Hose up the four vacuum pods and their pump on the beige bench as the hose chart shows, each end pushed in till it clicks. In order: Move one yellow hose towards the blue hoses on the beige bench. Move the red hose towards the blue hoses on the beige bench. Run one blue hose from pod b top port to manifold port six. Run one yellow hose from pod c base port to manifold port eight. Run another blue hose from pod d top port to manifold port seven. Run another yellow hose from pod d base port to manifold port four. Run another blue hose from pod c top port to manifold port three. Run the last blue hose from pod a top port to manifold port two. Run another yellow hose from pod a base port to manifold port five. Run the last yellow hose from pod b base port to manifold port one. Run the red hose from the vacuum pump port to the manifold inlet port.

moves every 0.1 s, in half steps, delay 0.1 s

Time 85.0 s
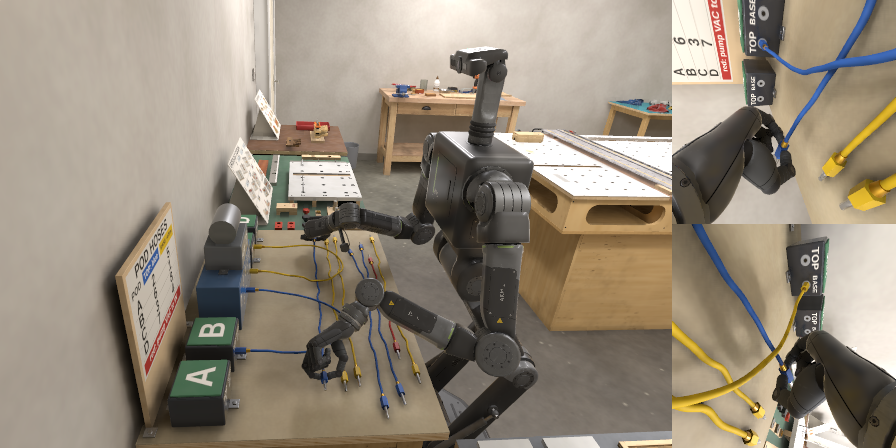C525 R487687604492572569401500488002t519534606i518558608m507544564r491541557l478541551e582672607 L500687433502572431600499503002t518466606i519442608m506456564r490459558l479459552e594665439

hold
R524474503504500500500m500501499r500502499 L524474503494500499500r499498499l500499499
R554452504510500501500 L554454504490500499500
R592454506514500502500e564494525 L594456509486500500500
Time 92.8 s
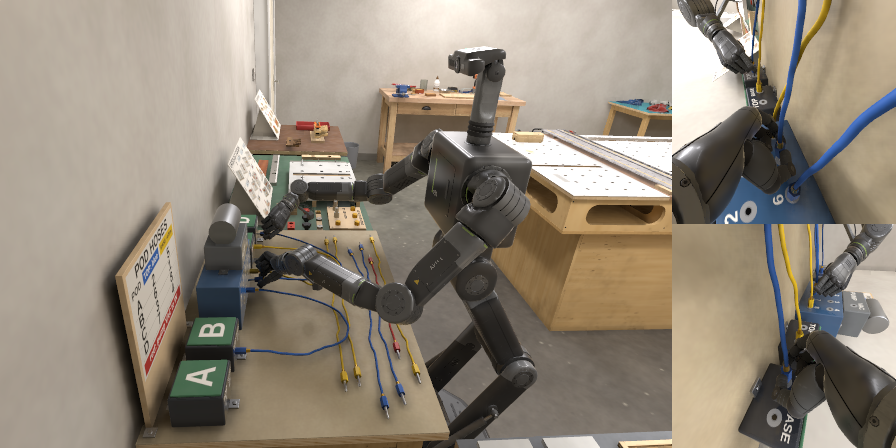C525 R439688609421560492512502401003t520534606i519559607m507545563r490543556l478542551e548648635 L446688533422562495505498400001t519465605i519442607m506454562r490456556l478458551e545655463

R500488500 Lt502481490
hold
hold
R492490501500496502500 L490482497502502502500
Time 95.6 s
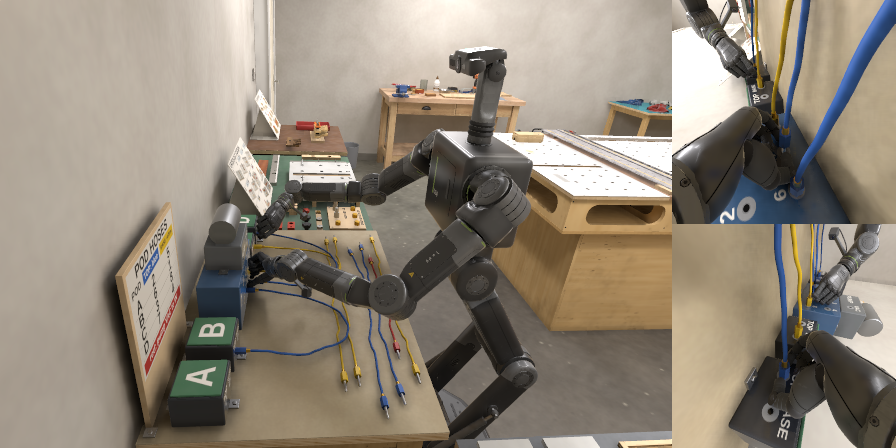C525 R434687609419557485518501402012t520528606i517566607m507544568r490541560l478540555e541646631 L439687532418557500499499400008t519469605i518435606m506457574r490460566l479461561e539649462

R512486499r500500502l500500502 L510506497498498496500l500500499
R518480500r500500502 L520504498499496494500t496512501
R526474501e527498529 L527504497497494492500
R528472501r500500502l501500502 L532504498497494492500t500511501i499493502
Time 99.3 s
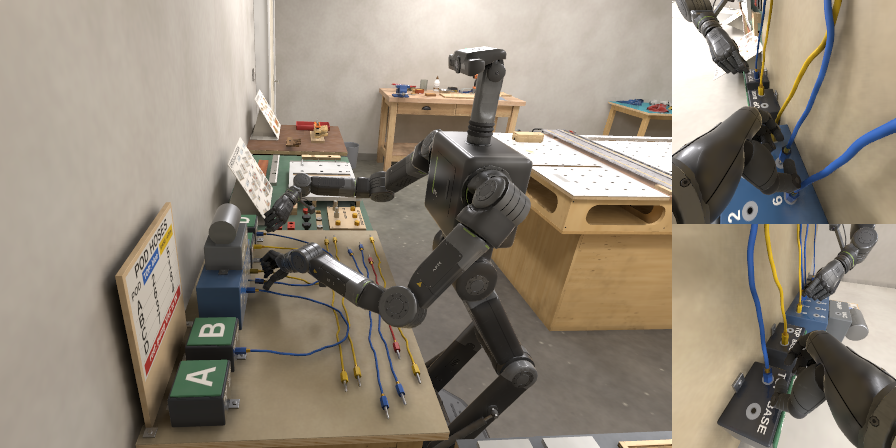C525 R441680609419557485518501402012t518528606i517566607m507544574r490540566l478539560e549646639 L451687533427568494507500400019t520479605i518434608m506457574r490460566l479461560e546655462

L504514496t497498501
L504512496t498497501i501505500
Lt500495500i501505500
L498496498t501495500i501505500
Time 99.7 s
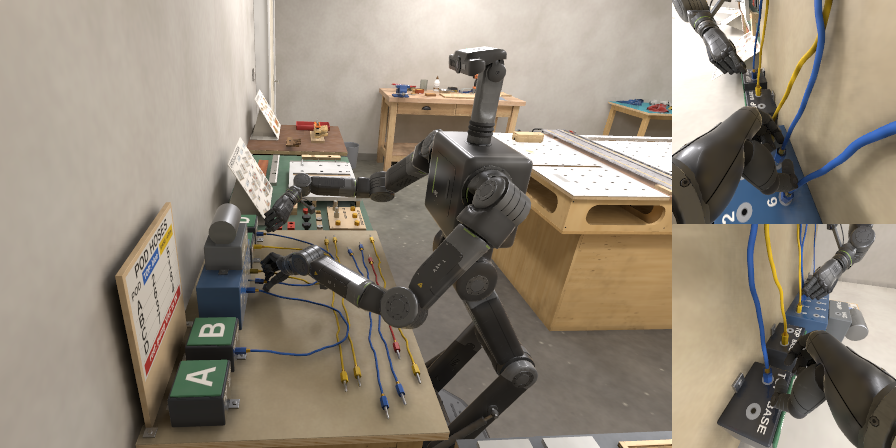C525 R441680609419557485518501402012t518528606i517566607m507544574r490540566l478539560e549646639 L451689533427568494508500400015t516478607i518439608m506457574r490460566l479461560e546656462

L496492500t501495500i500505500
L492490499t501494500i500505500
L490490497t500494500i500505500
L489490495t500495500i500505500
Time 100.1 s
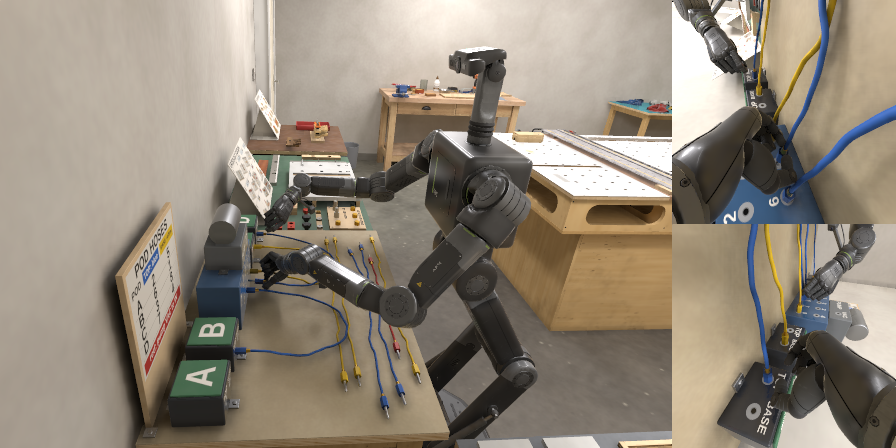C525 R441680609419557485518501402012t518528606i517566607m507544574r490540566l478539560e549646639 L451688533427568494507500400005t517471607i519446607m506457574r490460566l479461560e546655462

L483492490t500496499i500504500
L477494489t501494497i501503499
L471494489t501484491i502511493m500500497r500500498l500499498
L467494486t502476484i504519487r500500497l501500497
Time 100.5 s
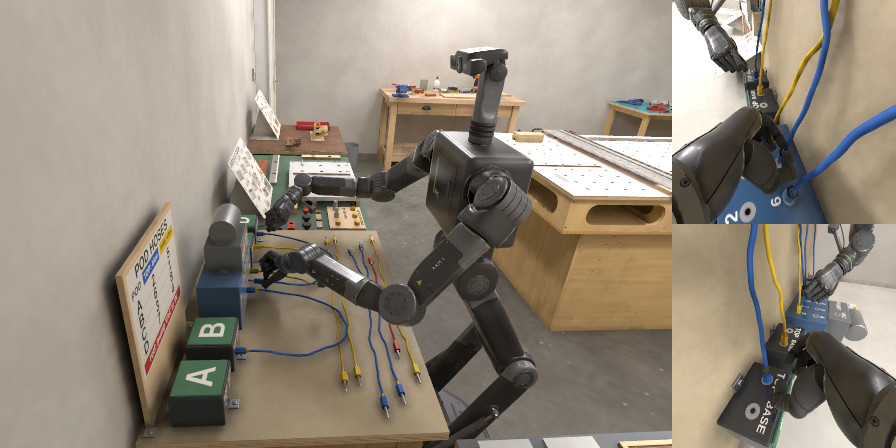C525 R442679609419557485518501402012t518528606i517566607m507544574r490540566l478539560e549646639 L450688533427568495507500400002t519469608i520447606m506457574r490460566l479461560e544654462

L463494486t501474481i504521485m500500497l501500497
L458496483t501474481m500500497r500500497l501500497
L456498481i504521488m500500497r500500497
L462498480m500500497l500500498
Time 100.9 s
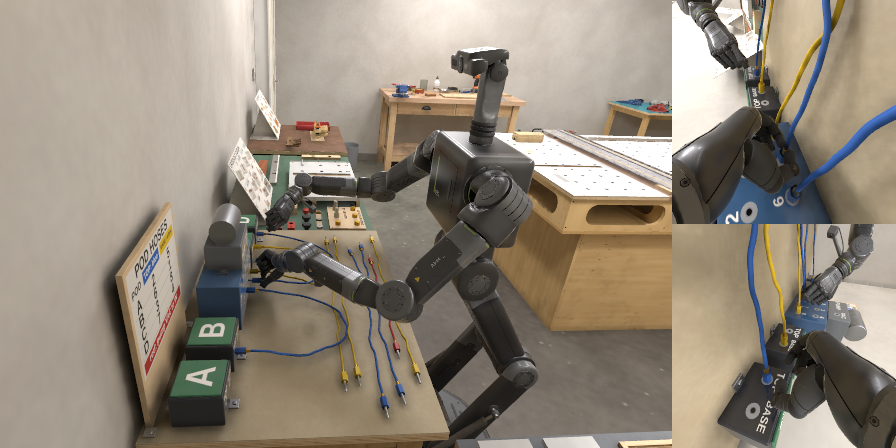C525 R442679610419557486518501402012t518528606i517566607m507544574r490540566l478539560e549646639 L447687533427568495507500400000t525467607i520448602m506457570r490460562l479461556e542653463

Li503518492m500500497r500500497l500500498
L467498476
Lt495476483i503518493m500500497r500499497l500499498
hold
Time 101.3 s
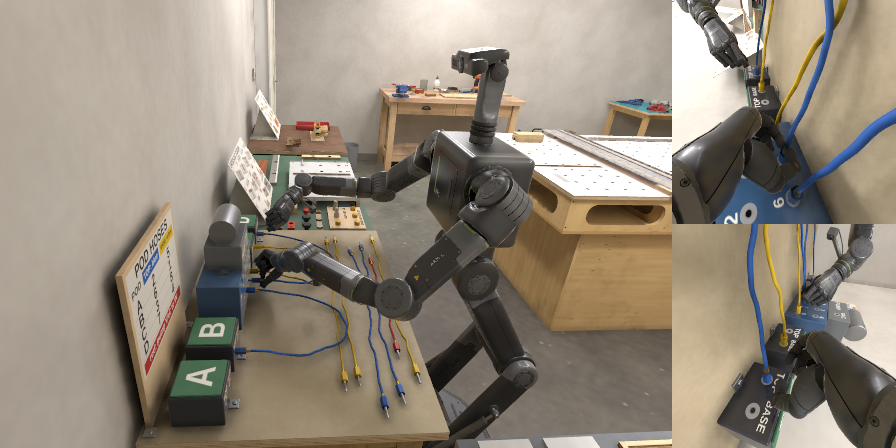C525 R442679610419557485518501402012t518528606i517566607m507544574r490540566l478539560e549646638 L447687534427568495507500400000t527466607i520449601m507456566r491460559l479461554e541652464

hold
L467494476m500499498r499499499l500499499
L467492474
L467494470
L467498468m500499499r500499499l500499499
L467502470
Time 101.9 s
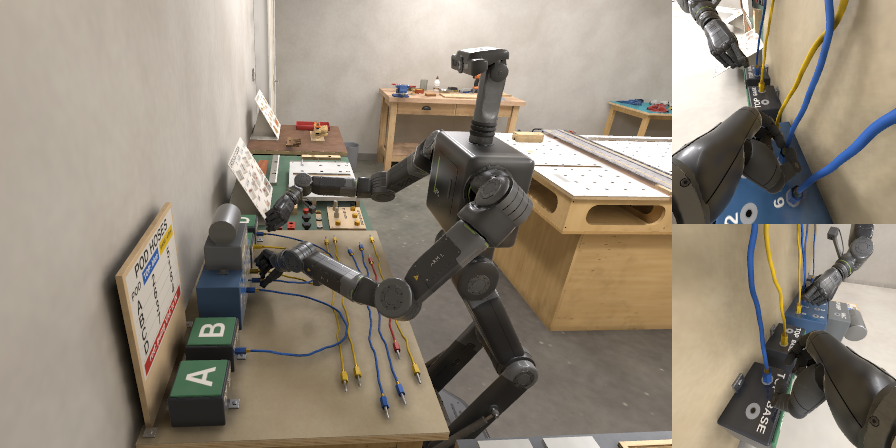C525 R442679610419557485518501402012t518528606i517566607m507544574r490540566l478539560e549646638 L447687534427568495507500400000t527466607i520449601m507455563r490459557l478459552e541652464

L465504474
L464502478
L464498480
L464494478
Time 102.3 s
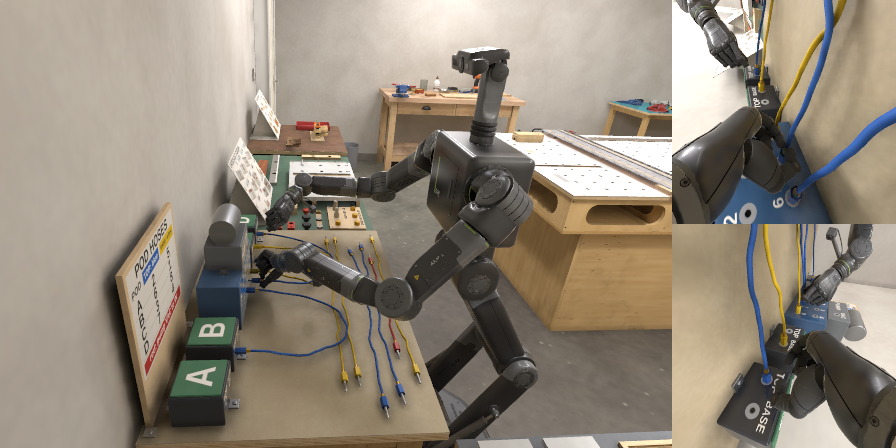C525 R442679610419557485518501402012t518528606i517566607m507544574r490540566l478539560e549646638 L447687534427568495507501400000t527466607i520449601m507455562r490458556l478458551e541652464

L467494474
L467494472
L467498472
hold
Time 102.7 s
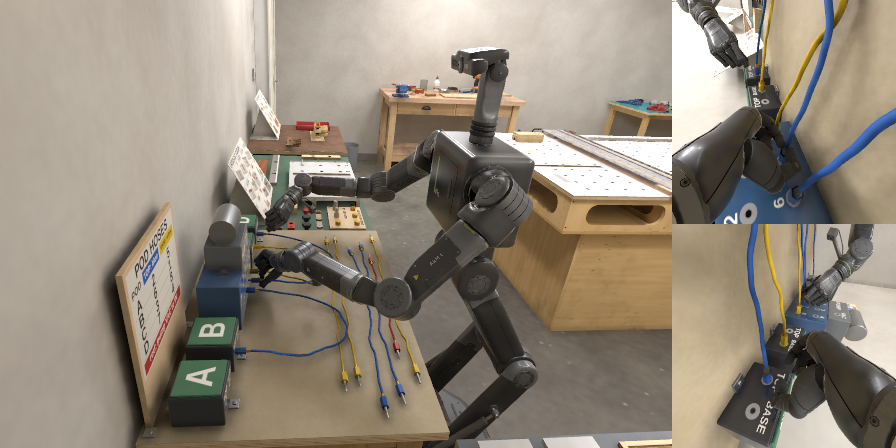C525 R442679610419557485518501402012t518528606i517566607m507544574r490540566l478539560e549646638 L446687534427568495507500400000t527466607i520449601m507455562r490458556l478458551e541652464

hold
hold
L480498482t497476485r500499500
L491498491500500500500t496482488i501511498m500500502r500500501l500501501
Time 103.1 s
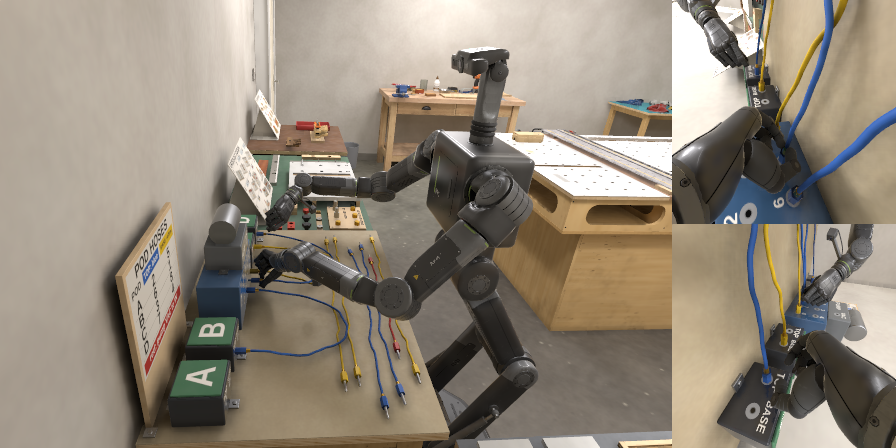C525 R442679610419557485518501402012t518528606i517566607m507544574r490540566l478539560e549646638 L446687534427568495507501400000t527466607i520449601m507455562r490458556l478458551e541652464

L496498496500500498500t494493496i499497504m500502506r500501503l500501502
L498498496t491503499i497487506m500501508r500502508l501502507
L498498496t494506499i497485506r500501505l501502505
L496496498t494507500i497485506m500499504l500501503
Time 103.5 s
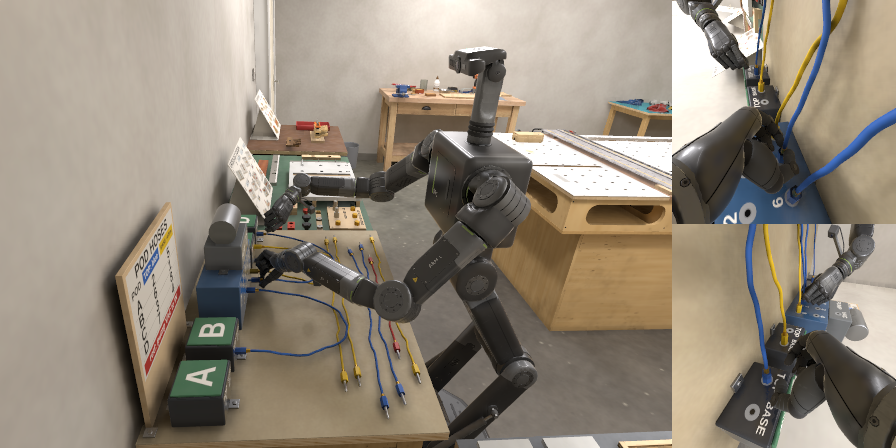C525 R441680609419557485519501402012t518528606i517566607m507544574r490540566l478539560e549646638 L447688533428569495508500400002t522467607i519444604m507456569r490459561l479460555e542653464

L494494499t494505500i497486505r500500502l500500502
L500494500t496501500i499497501m500501504r500501503l500500502
L507498495500500502500t499499499i500502499r500500502
L511500489499500506500i501504499r500500502l500500501
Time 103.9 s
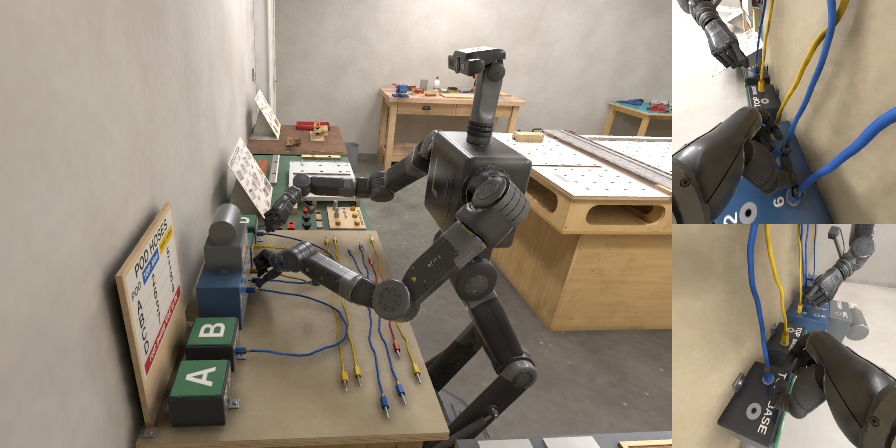C525 R441680609419557485518501402012t518528606i517566607m507544574r490540566l478539560e549646639 L446687534427569495507500400015t516473607i517431609m507456573r490460565l478461558e542652464

L509502491499500506500t502499500
hold
L502498498
hold
hold
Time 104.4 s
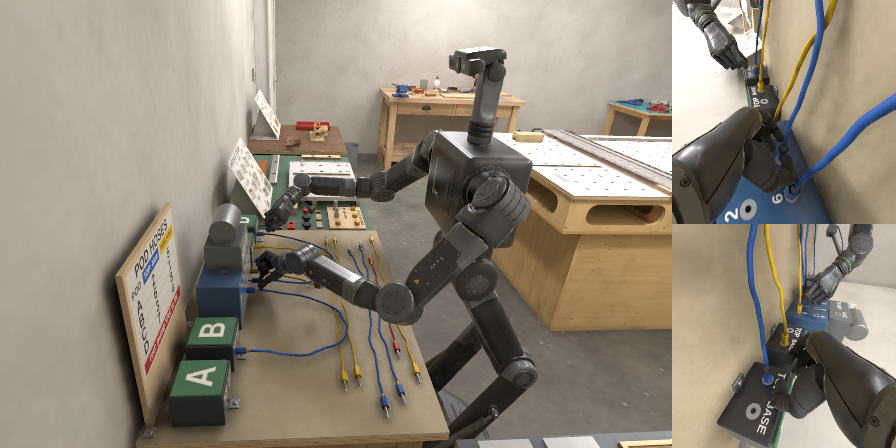C525 R441680609419557486518501402012t518528606i517566607m507544574r490540566l478539560e549646639 L447688533426567495507500400012t518472607i518434608m507457575r490460566l478461559e543654463

L504498498t500497500i500505500
L508498497
Lt500497500i501505500
Lt500497500i501506500
Li501505500
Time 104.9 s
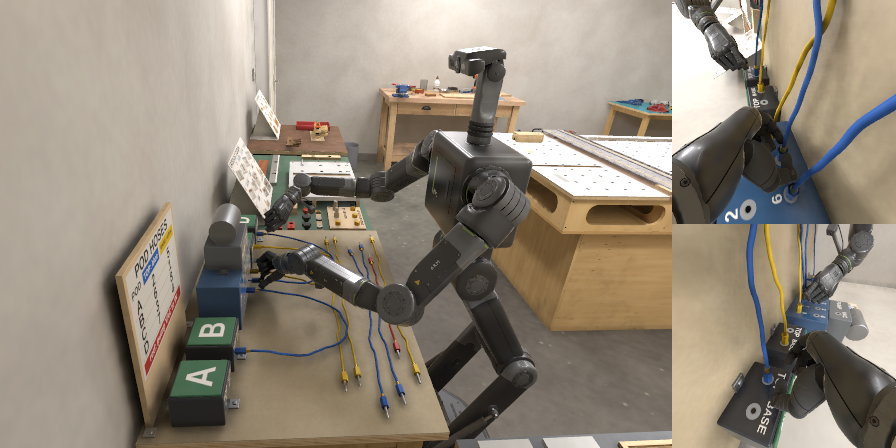C525 R441680609419557485518501402012t518528606i517566607m507544574r490540566l478539560e549646639 L448688532426567495507500400007t518469607i518439608m507457575r490460566l478461559e544654462

Lt500497500i500501500
L502496498t500499500i500502499
Lt501492495i502510494m500500498r500500499l501500499
Lt502484490i504519488m500500497r500500497l501500497
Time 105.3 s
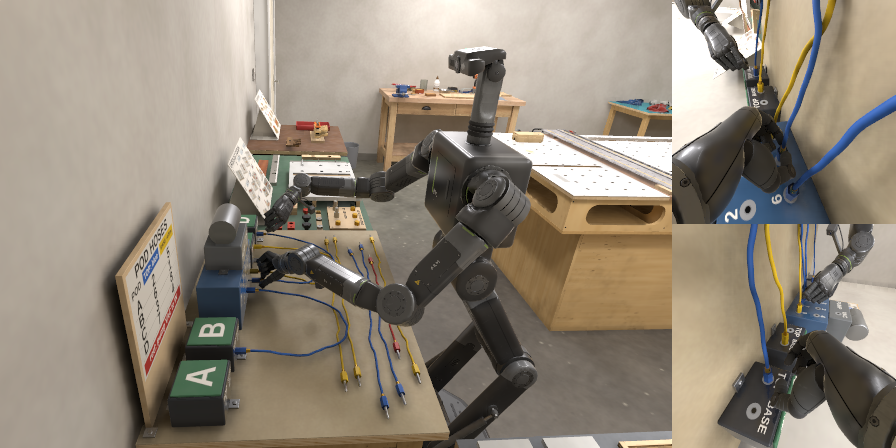C525 R441680609419557485518501402012t518528606i517566607m507544574r490540566l478539560e549646639 L448688532426567495507500400003t518467607i518441609m507457575r490460566l478461559e544654462

Lt503477484i506524482m500500497
Li505522482m500500497r500500497
L498490496t501477484i505523482m500500497r500500497l500500498
L496484498t501482488i504518487m500500497l500499498
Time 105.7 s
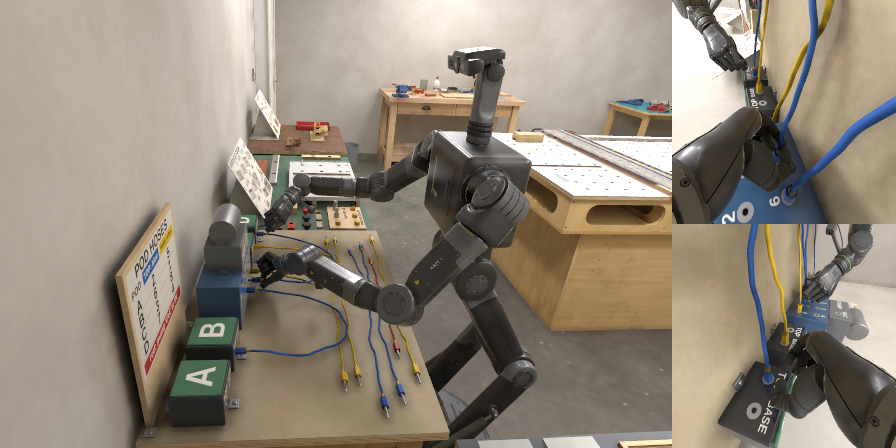C525 R441680609419557485518501402012t518528606i517566607m507544574r490540566l478539560e550646639 L448689532426567494507499400000t520459603i520450605m507457571r490460563l479461556e544654462

L492484497t501482488m500500497r500500497l501499498
L488484497t501481487i504520485m500500497r500500497l500499498
L481484494t502480486i505521484m500500497l500499498
L473482491m500500497r500499497l500500498
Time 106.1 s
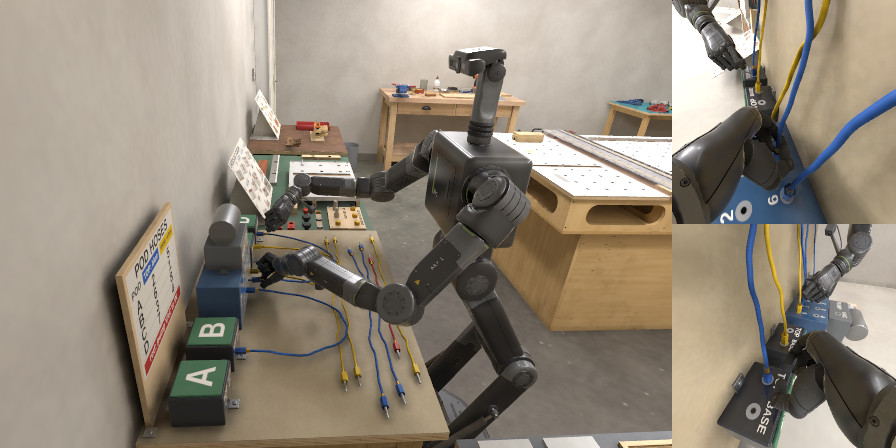C525 R441680609419557486518501402012t518528606i517566607m507544574r490540566l478539560e550646639 L448689532426567494507500400000t520459604i520450606m507457567r491460560l479460554e544654462

L467482490t502479485i505521483m500500497l500499498
L459482487m500499498
L455482487r499499499
L453482485m500499499
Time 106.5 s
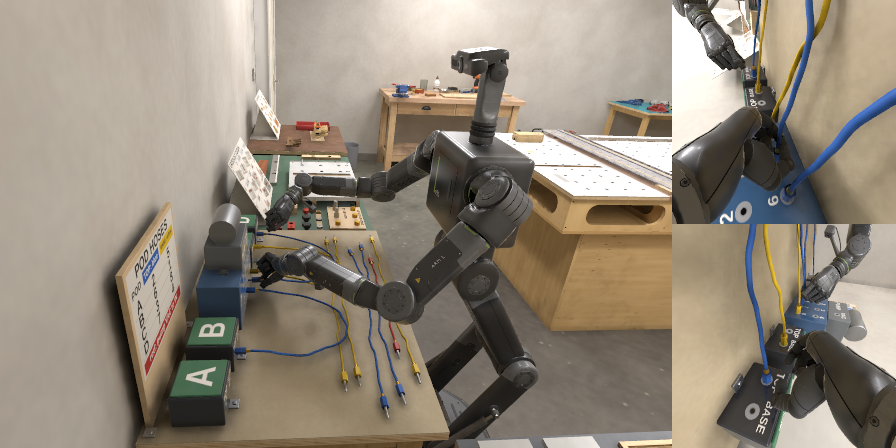C525 R442679609419557485518501402012t518528606i517566607m507544574r490540566l478539560e549646639 L448689532426567495506500400000t520459604i520450606m507456564r491459557l478458551e543653463

L451482484r499499499
Lr500498499
hold
hold
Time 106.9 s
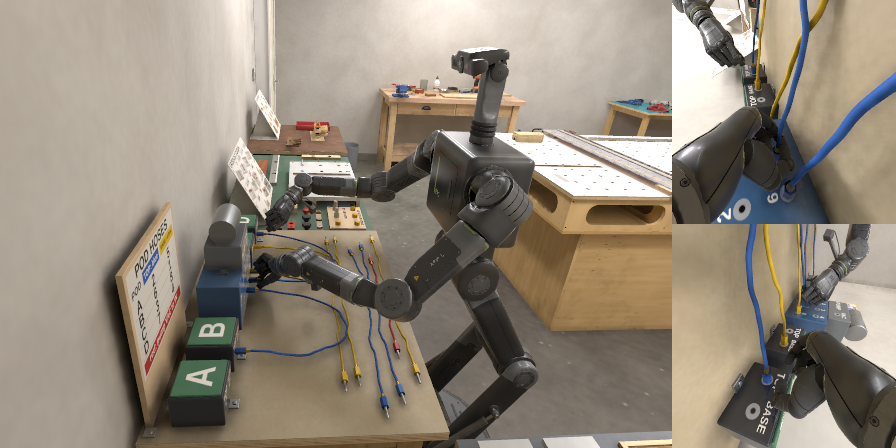C525 R441680609419557485518501402012t518528606i517566607m507544574r490540566l478539560e549646638 L445689532426567495506500400000t520459604i520450606m507455563r490458556l478458551e541652463

hold
Ri500501500 L483486492t501479485
R498498498 L493492495t500486492i503513490m500500502r500501502l500501501
L496496498500500500500t498500500i500497498m500502507r500501503l501502505
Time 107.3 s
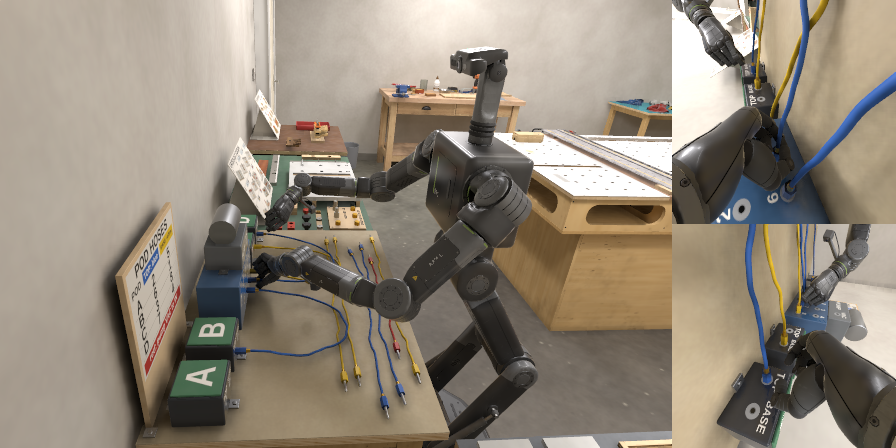C525 R441679609419557485518501402012t518528606i517566607m507544574r490540566l478539560e549646639 L445689532426567495507499400000t520459604i520450606m507455563r490457556l478458551e541652463

L498498498500500498500t497512502i498485501m499501507r500502508
R502498498 L500496498t497513501i497483501r500501505l501502507
Lt498513503i497485502m500500503l500501504
Lt499507502m500500502r500500502
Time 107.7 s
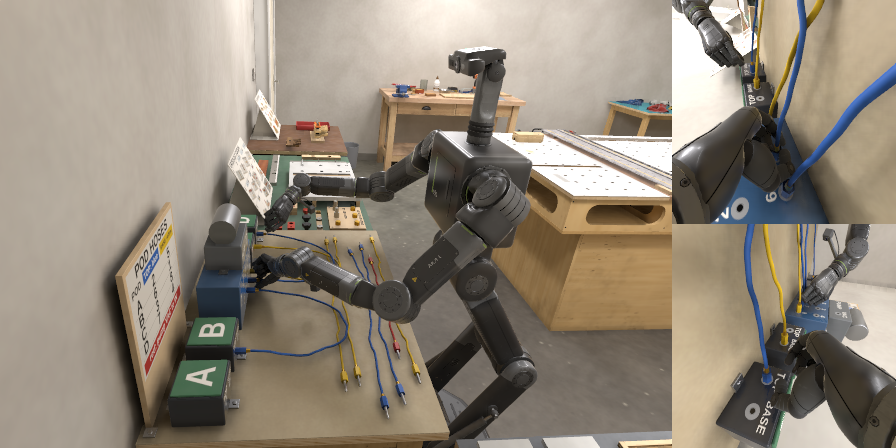C525 R441680609419557485519501402013t518528606i517567607m507544574r490540566l478539560e549646639 L445689532426567495507500400004t518466605i518439607m506457570r490459562l479461557e542652463

Lt499506502i500499501m500500504l500500501
R502494496 L501498494t499506501i500501500r500500502
R504490496500502500500 L505492494r500500502
R520472500500506498500 L521472492500496500500t499506501e516514498
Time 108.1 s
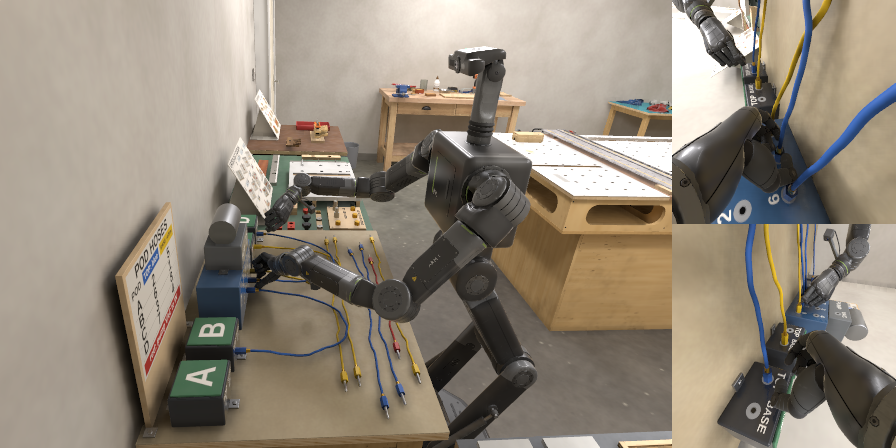C525 R441680609419557485518501402013t518528606i517567607m507544574r490540566l478539560e550646639 L445689532426567495507500400011t518471606i517433608m506457573r490459564l479461559e542652463

R540454503498516498500 L542450489500488498500t498505501r500501501e531526493
R556448504498534496500 L561440479500470498500t499503501
R564456501496550496500 L568440468500454498500t500498500e554542506
R565464497494556495500e582494536 L570450452502446498500e549530496
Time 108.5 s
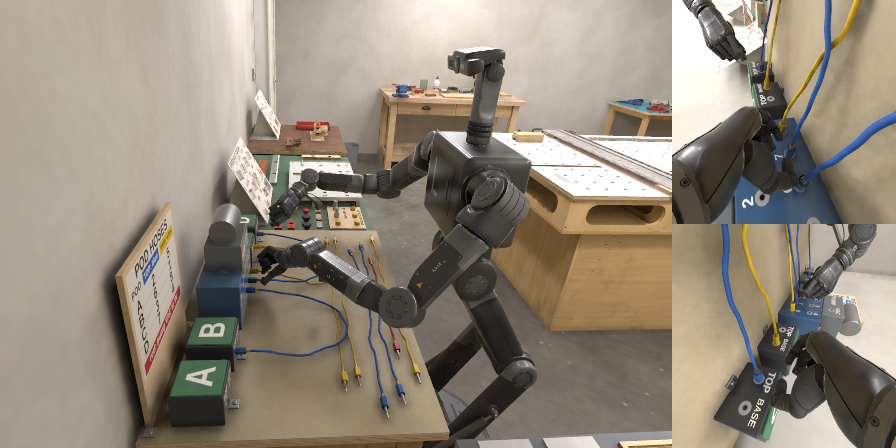C525 R447673610419559495507500400013t518528606i517567607m507544574r490540566l478539560e559644646 L451681530427567488516500401016t517476607i517433608m506457574r490460566l479461559e547657462

R561472495494558495500e572522504 L567460441502444498500t501497499e538518482
R559480495494560495500 L569470427502442498500e544522487
R559486499494564495500 L572476418502442498500
R560492501494564495500 L575484408502442498500
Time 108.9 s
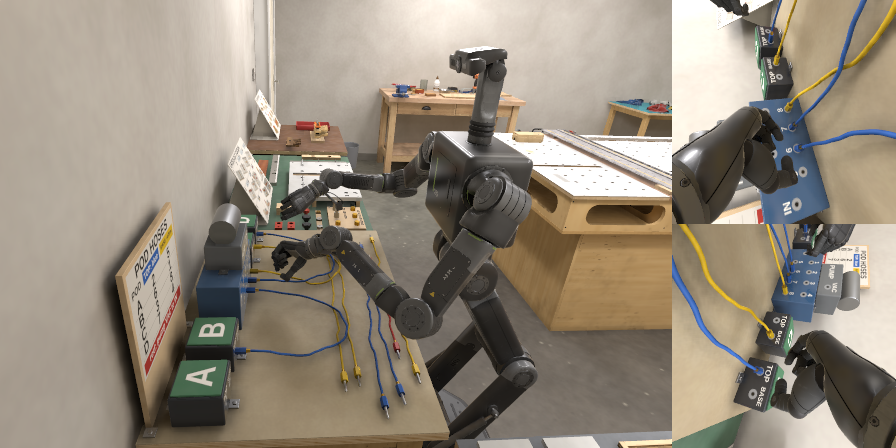C525 R460668611425562524468498405013t518528606i517567607m507544574r490540566l478539560e574647649 L465673518437568464550501414014t517473606i517433608m506457574r490460566l479461559e556662460

R562498503495564493500 L576488402500442498500
R560504503495562493500 L574496398500446498500e566528502
R558510503497560494500 L572500396500448498500e568524500
R554514502497556494500 L569508393500450498500
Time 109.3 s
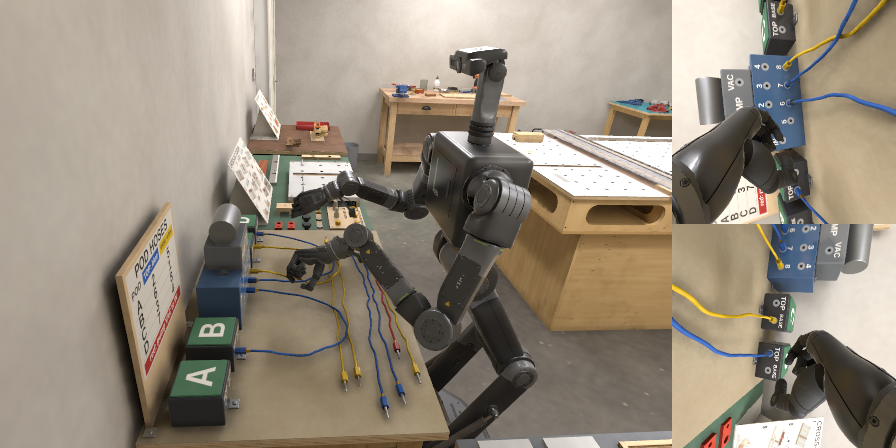C525 R473667613443565549432495427013t518528606i517567607m507544574r490540566l478539560e583662632 L480670499455570445579502438013t517473606i517433608m506457574r490460566l479461559e569668459

R552518500497554494500 L567512391500450496500
R551522498497550494500 L565518391500454496500
R549526497497548494500e515524423 L563522390500456498500
R547532497497548492500e513516439 L563528390500456498500
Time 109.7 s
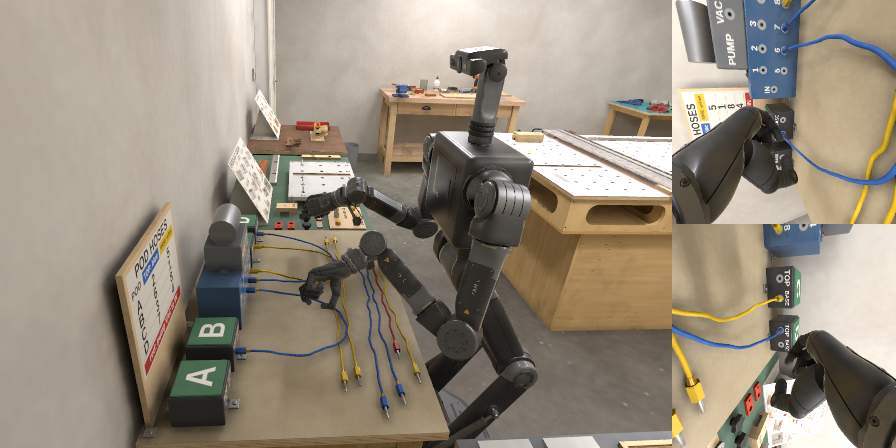C525 R484670614466568564410496456013t518528606i517567607m507544574r490540566l478539560e588671613 L494672477476571434594502467013t517473606i517433608m506457574r490460566l479461559e582671456

R545538497497546492500e508508465 L560532394500458498500
R542544499497544494500e507502489 L554540399500460498500
R536550500496540496500e503500506 L547548407500464498500
R526552501498530496500e505498509 L536552430500472498500
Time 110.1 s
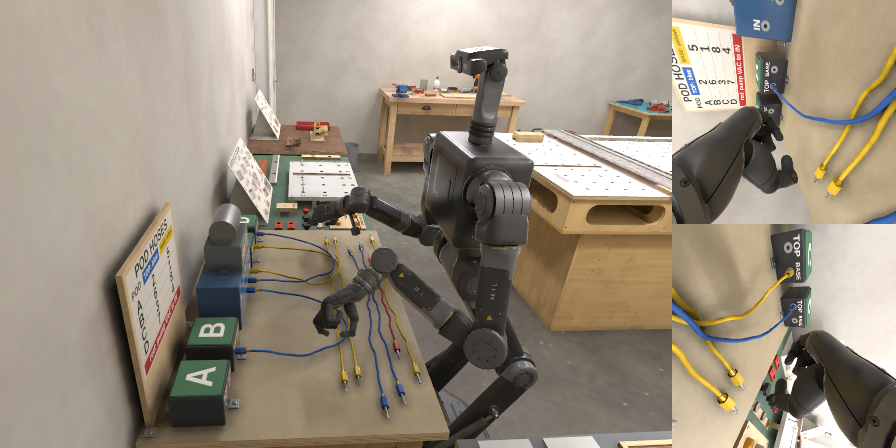C525 R494677614490571569401499487013t518528606i517567607m507544574r490540566l478539560e591673606 L507678455496572431600501495013t517473606i517433608m506457574r490460566l479461559e595670450

R516552500500516496500e512498501 L523550454500484498500
R508538499500506498500e514500498 L511536477
hold
hold
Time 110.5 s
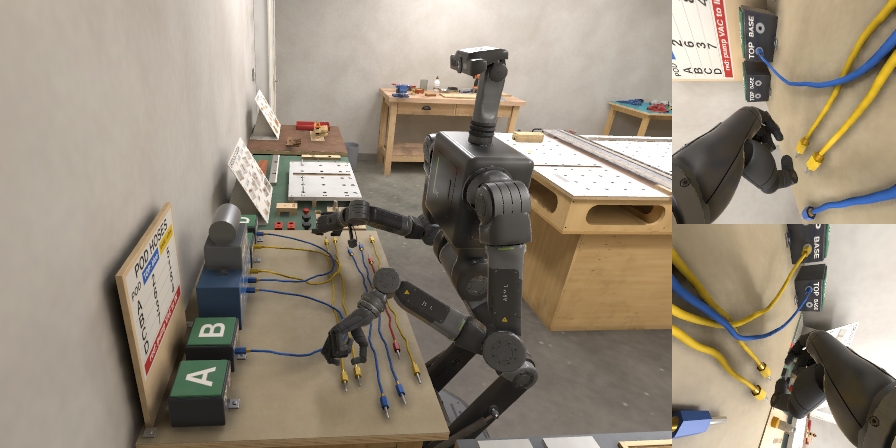C525 R499687614501572570400500501013t518528606i517567607m507544574r490540566l478539560e593673607 L513688445505572431600500508013t517473606i517433608m506457574r490460566l479461559e603669447

hold
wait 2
R496500502 L496500502
R494502501 L494500503
hold
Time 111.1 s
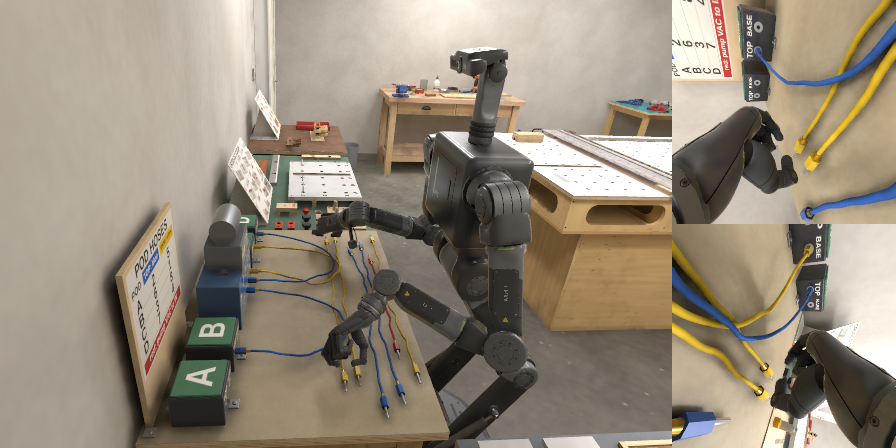C525 R499687614501572569400500501013t518528606i517567607m507544574r490540566l478539560e593673607 L513688445505572431600500508013t517473606i517433608m506457574r490460566l479461559e603669447

hold
hold
R502514504500488500500 L498514496
R503528508500478500500 L499526492
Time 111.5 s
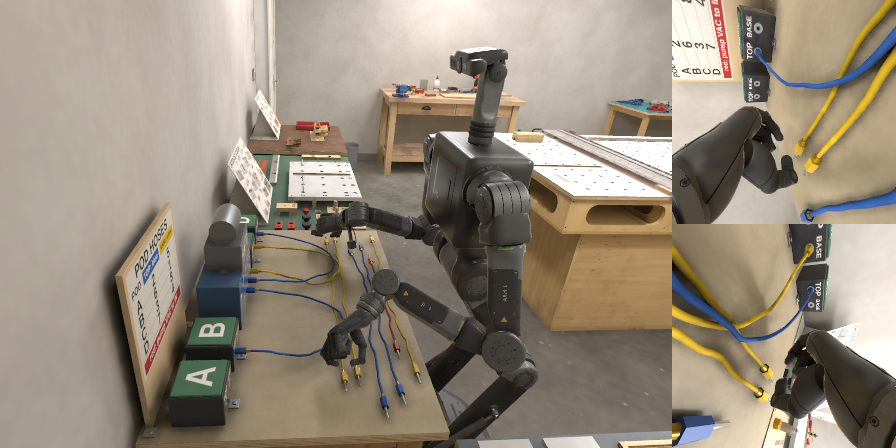C525 R499688614501572569400500501013t518528606i517567607m507544574r490540566l478539560e592673607 L512688445506572431600500508013t517473606i517433608m506457574r490460566l479461559e602669447

R501534508500480500500 L497526492
R494530503500490500500 L492518497
R484522498500494500500 L478514498500506500500
R476512497500494500500 L466514496500510500500
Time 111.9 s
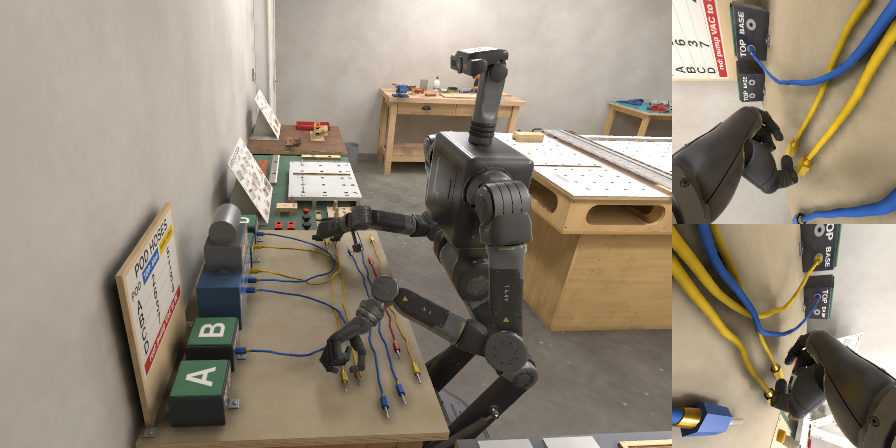C525 R499693615493572569401500490013t518528606i517567607m507544574r490540566l478539560e597671612 L512693444505572431600500508013t517473606i517433608m506457574r490460566l479461559e603669447

R472504497500494500500 L458512495500512500500
R472504497498494500500t500499500 L462512498500510500500
R488504499 L482510498
R504502502500500500500 L502504500500500500500
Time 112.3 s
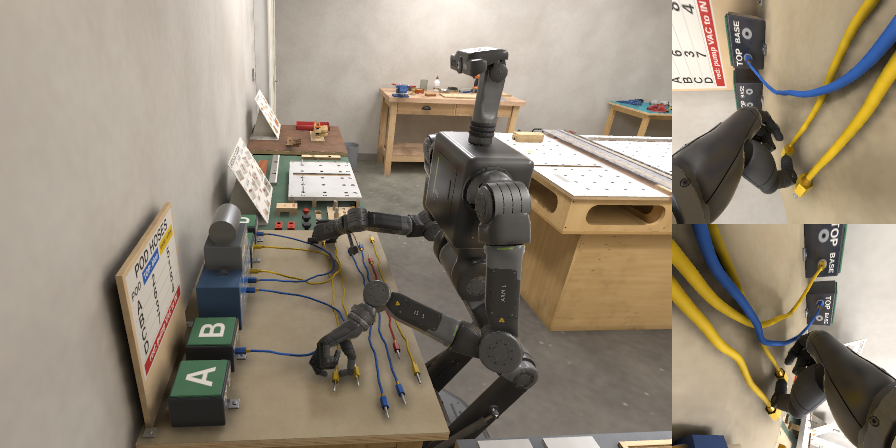C525 R494695615490572569401500486013t517528606i517567607m507544574r490540566l478539560e594671613 L505695443501572431600500502013t517473606i517433608m506457574r490460566l479461559e599669446

R512504501 L512504501500500500500
R508506501500498500500 L508504501500502500500
hold
L498502500500502500500
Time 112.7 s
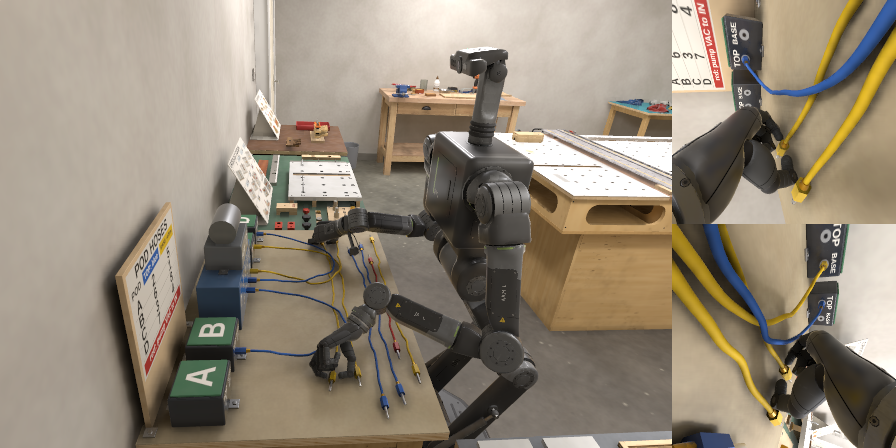C525 R495696615490572569401500485013t517527606i517567607m507544574r490540566l478539560e595671613 L505696443500572431600500501013t517473606i517433608m506457574r490460566l479461559e600668446

Lt500501500i500501500
Ri500499501 Lt500498500i501503499m500500499r500500499l500500499
Rt500500501 Lt500495499i501506498m500500497r500500497l501500497
Rt500505500i500495500 Lt501488496i502512495
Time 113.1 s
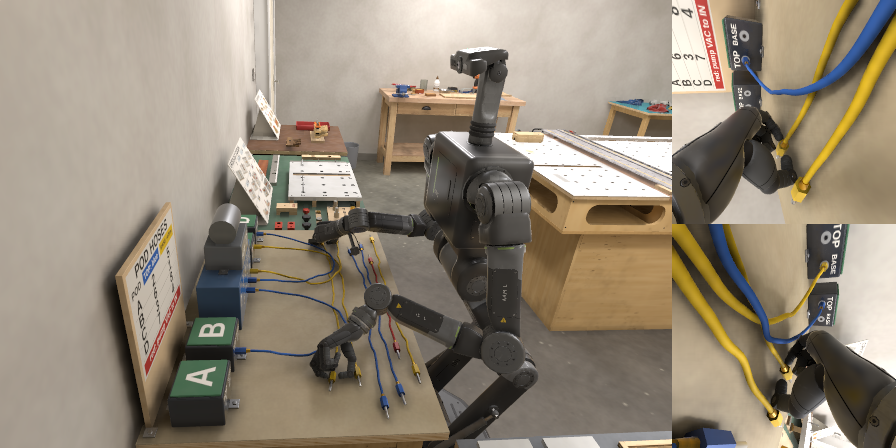C525 R495696615489572568401500484013t517527606i517567608m507544574r490540566l478539560e596671613 L505696443500572431600500500012t517472606i518434607m506457574r490460565l479461559e601668445

Lt503480491i504518490m500500497r500500497
Ri501495500 Lt503480490i504517490m500500497r500500497l500500497
Ri501495500 Lt502486494i503513494m500500497
Lt501491497i502510496m500500497r500500497
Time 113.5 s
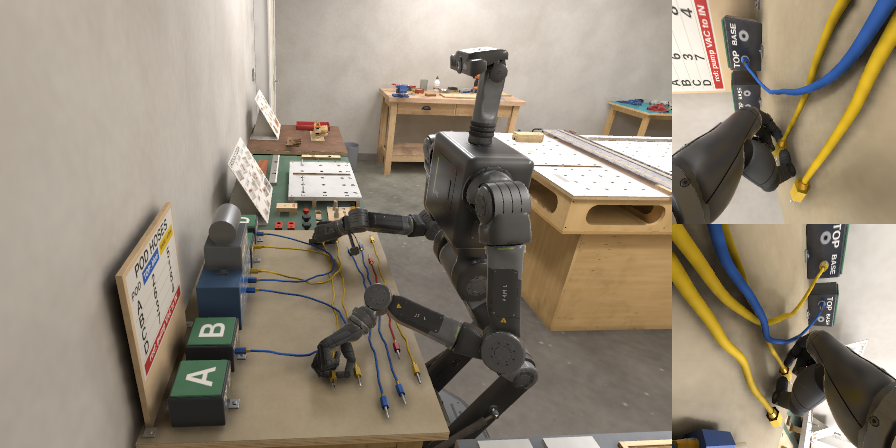C525 R495696615489572568401500484007t517532606i518563608m507544574r490540566l478539560e596671613 L505697443500572431600500500001t518465604i518440605m506457569r490460561l479461555e601668445

Rt500498500i500499500 Lm500500497r500500497l501499498
Rt501508496i501491495m500500498r500500499l501500498 Lt501490495i499513493m500500497l501499498
Rt502518490i503482489m500500497r500500497l501500497 Lt501487492i501515491m500500497r500499498
Rt503524486i505477485m500500497 Lt501489494i502513493m500500497r499499498l500499498
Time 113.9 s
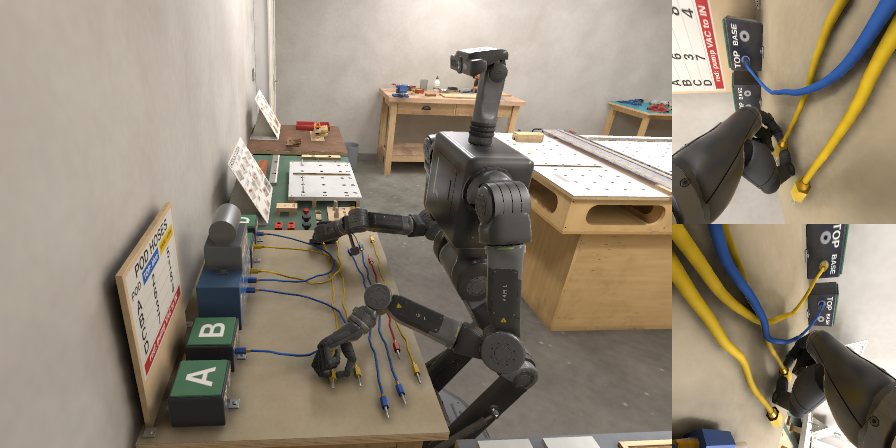C525 R495696615489572568401500484004t517532605i518560607m507544573r490540565l479539559e596671613 L505696443499572431600500500001t518465605i520440606m506457566r491460558l479460553e601668445

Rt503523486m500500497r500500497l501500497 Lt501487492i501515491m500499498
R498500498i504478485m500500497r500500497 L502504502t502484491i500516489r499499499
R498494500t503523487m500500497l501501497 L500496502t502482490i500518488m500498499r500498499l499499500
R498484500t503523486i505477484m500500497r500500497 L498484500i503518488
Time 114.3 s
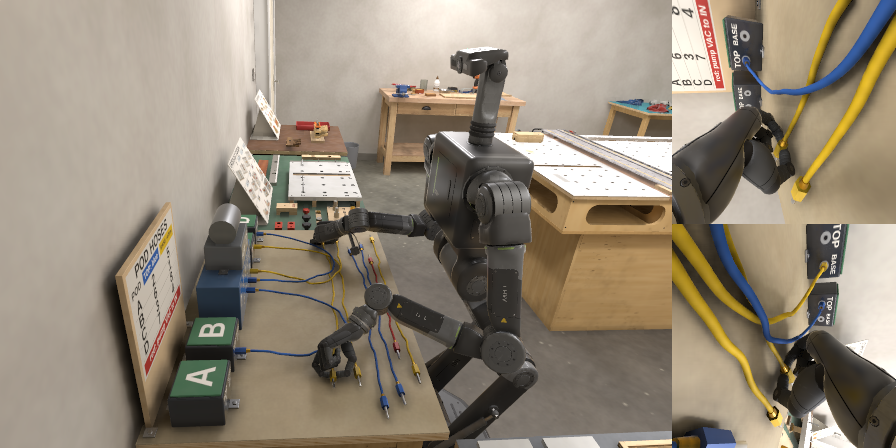C525 R495696615490572568401501484001t518535605i518559608m507544569r490540561l479539555e596671613 L506696443500572431600500500002t519465604i518440606m506455563r490458556l479459551e601668445

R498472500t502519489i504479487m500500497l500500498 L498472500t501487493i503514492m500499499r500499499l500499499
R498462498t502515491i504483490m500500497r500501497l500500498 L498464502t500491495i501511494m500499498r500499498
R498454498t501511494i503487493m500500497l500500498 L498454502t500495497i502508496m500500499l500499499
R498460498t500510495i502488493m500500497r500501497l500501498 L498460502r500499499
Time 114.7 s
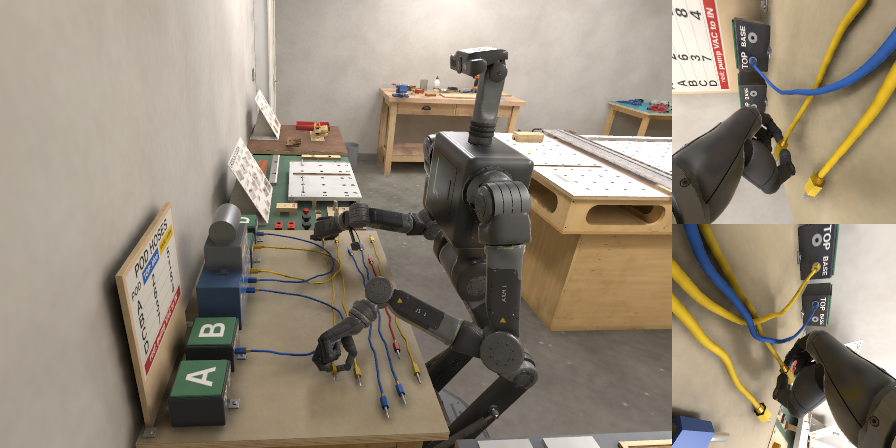C525 R495691614489572568401500484001t519535605i518558608m507544566r490540558l479540553e595671614 L505691444500572431600500499003t519465605i518440606m506454561r490457555l478458550e600668445

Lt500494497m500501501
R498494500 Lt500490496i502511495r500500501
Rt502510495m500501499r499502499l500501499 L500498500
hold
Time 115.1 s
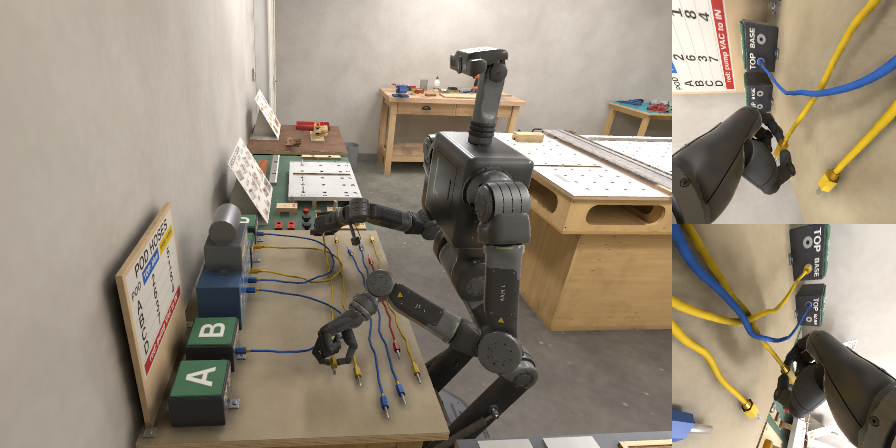C525 R495687614489572568401500484001t517535606i518558608m507544563r490541556l479540551e593671614 L505687444500572431600500500002t518465605i520441607m506455562r490457555l477457550e598668445

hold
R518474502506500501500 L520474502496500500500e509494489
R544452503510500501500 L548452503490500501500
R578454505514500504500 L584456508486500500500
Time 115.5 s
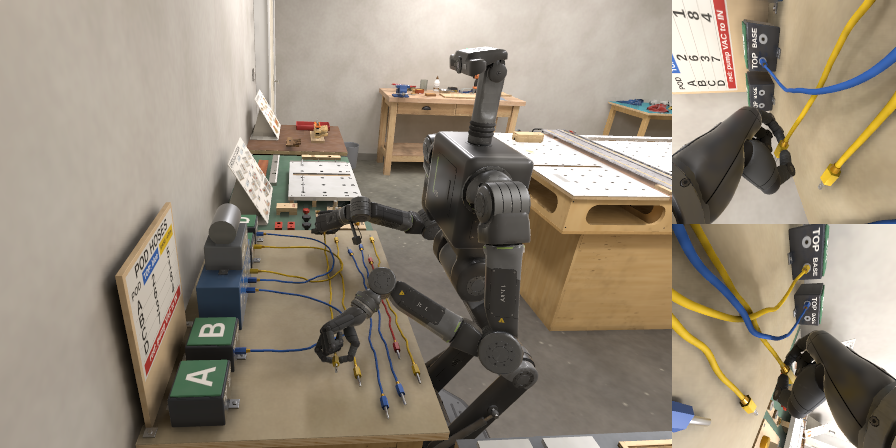C525 R498682614489570571401500484002t518535605i518558608m507545563r490543556l478541551e595670614 L509682444499570428600500499002t518465605i520441607m506455562r490457556l477457550e601667443

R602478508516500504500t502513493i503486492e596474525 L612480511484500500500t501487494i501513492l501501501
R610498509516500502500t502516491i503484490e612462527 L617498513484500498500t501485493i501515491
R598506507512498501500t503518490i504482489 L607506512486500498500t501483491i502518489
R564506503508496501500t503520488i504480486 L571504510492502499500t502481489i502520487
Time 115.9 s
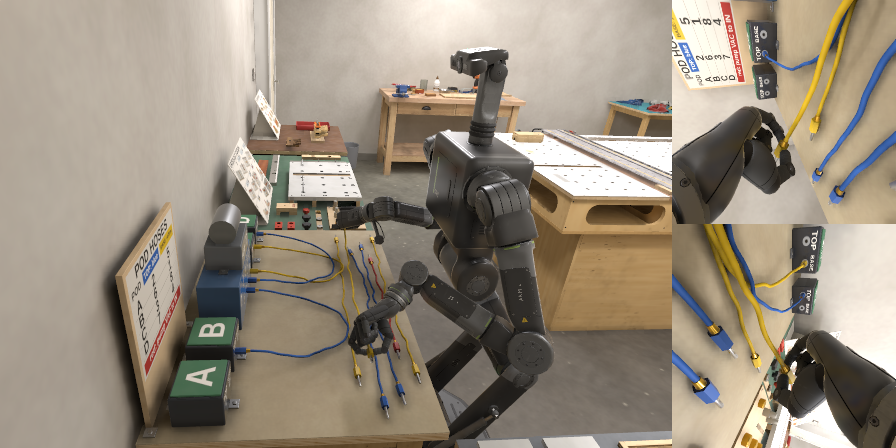C525 R517679616487563577401500484002t518535605i519558608m507545563r490543556l478541551e610666618 L529679446499563422600501499002t518465605i521441607m506455562r490457556l478458551e615664441

R528500501504494498500t503520489i504481487r500501500l500501500 L533498510496506498500t503478487i503521485
R482484502500490498500t502515492i503485490m500501499r500501499 L486480513498512498500t503477486i504522483
R445466502498484498500t502511495i502489493l500501499 L449464520502518496500t502481489i504519486e453512491
R417450503496476498500i503488493 L418450529504524496500t500485493i503516490m500499499r499499498l500499499e416524494
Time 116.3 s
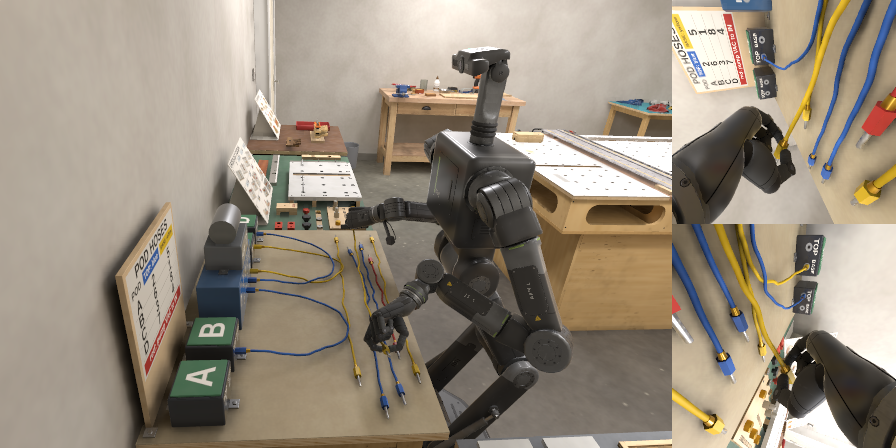C525 R520678616483561577402500478002t518535605i518558608m507545562r490543555l478542550e619660621 L534678448495561421600500493002t519464605i518441607m506455562r490457556l478458551e623660439

R405440503494470495500t501511495i502489494l501500500 L403440537506530497500t499490496i502512493e395526500
R407434507493464495500t501513494i501486492m500499501r500500501 L400434549507536495500t499490495r500500499e387522505
R418434509491460495500t503516492i498484490 L409436560507540495500t500487493i503514491m500500501e386512507
R433452508491456495500t503518490i502482488 L420452579507544495500t501484491i504517489m500501501r500500501l501501501
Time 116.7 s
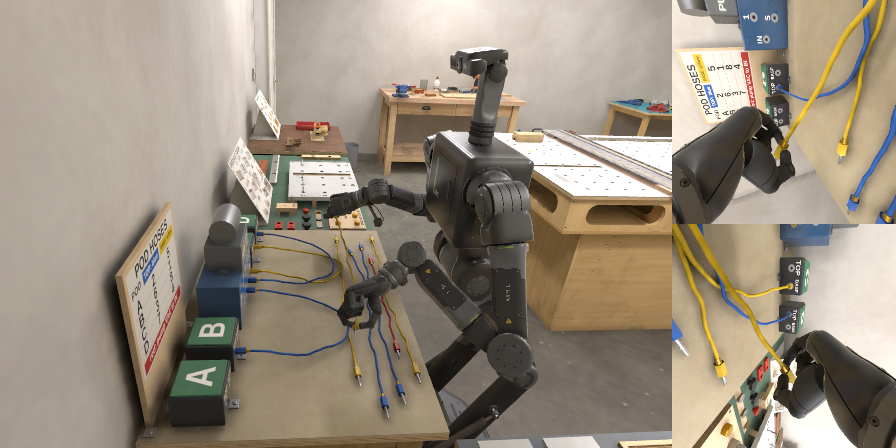C525 R502666617469565570409502458002t518535605i520558608m507545562r490543555l478542550e600661632 L515666457480564426596497472003t518465606i518441607m506454561r490456555l478457550e603665439

R439474507491452495500t503520488i503480486 L429474597507548495500t501481489i504518487
R441494507492454497500t504522486i505479484 L432490605507546495500t502479487i505520485
R441506509492460497500t504523485i505478483 L430498605506540497500t502477485i505522483
R440512511492464497500i505478484 L427502608506538497500t502478486
